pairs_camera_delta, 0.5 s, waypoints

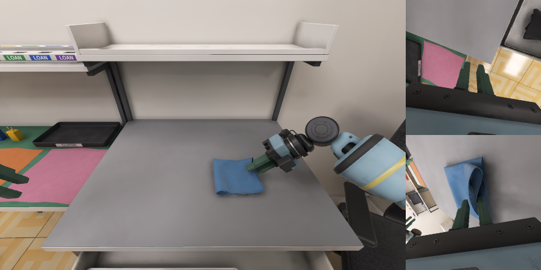R 155 107 516, -73 55 41, 69 58 44, 18. L -334 90 294, 8 56 82, 7 82 -57, 15. Base. Head 0 36. Camera 542, 0 -81 -59

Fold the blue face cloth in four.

R: position x=+49 y=-5 z=-5 rotation rx=-0.5 ry=+1.0 rz=-1.4 | head pan=-0.1 tilt=+0.1
